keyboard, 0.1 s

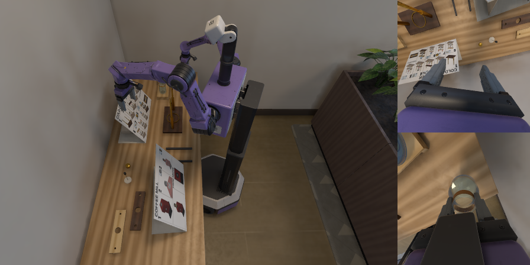R -64 1277 1632, 0 100 0, 34 0 94, 48. L -339 923 884, 0 100 0, -40 0 -92, 80. Base. Camera 2109, 3 80 60, 100 -4 0

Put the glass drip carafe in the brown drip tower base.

R> a5 r21 s5 x10 L> a1 f18 s15 e3
